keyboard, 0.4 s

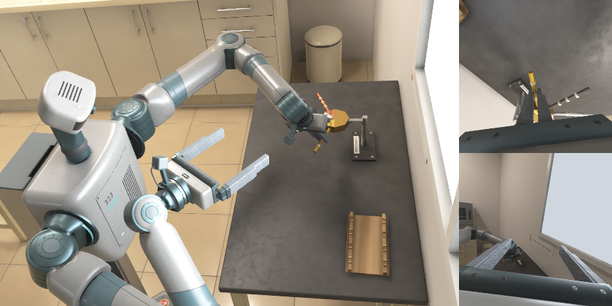R -87 727 790, 72 7 69, 69 1 -72, 128. L 145 1132 1231, 39 85 34, -84 18 52, 9. Camera 1257, -10 68 73, 99 15 0

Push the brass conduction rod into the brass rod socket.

R> a1 s2 L> d2 r1 w3 x9
